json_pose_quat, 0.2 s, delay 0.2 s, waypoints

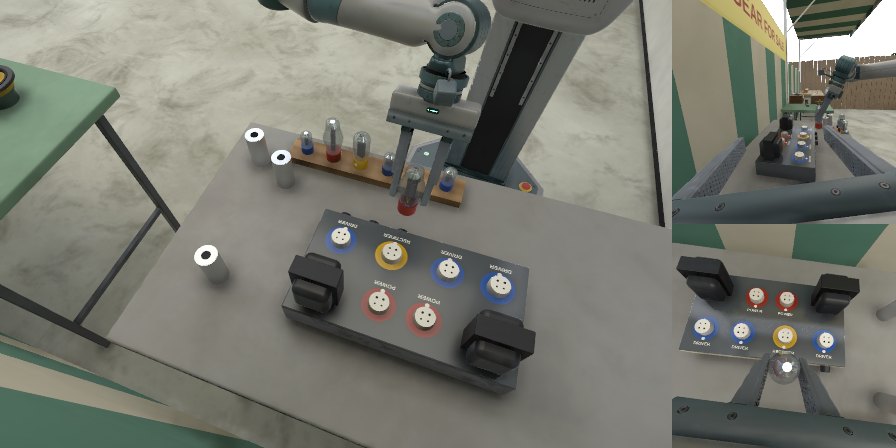R 638 -107 166, 41 3 -91, 7 -100 0, 45. L 660 340 253, 32 -94 -7, -94 -33 11, 128. Base. Camera 1045 -39 701, -47 -25 -85, -44 90 -2
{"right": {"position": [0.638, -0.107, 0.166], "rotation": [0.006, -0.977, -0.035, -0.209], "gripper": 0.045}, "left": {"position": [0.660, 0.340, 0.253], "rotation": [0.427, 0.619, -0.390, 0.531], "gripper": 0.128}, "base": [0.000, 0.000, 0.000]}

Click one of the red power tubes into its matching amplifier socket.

{"right": {"position": [0.702, -0.100, 0.174], "rotation": [-0.007, -0.976, 0.031, -0.217], "gripper": 0.035}}
